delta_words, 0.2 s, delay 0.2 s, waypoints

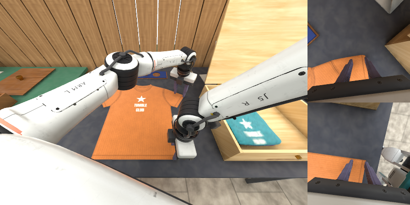R 89 451 138, 0 100 0, 0 0 -100, 45. L 167 450 486, 9 98 15, 84 0 -54, 47. Base. Head 20 48. Camera 1279, 0 74 67, 100 0 0

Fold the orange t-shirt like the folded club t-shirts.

R down 14 away 2 tipaway 0 L left 2 down 14 away 2 tipaway 0 B500500500 E501499
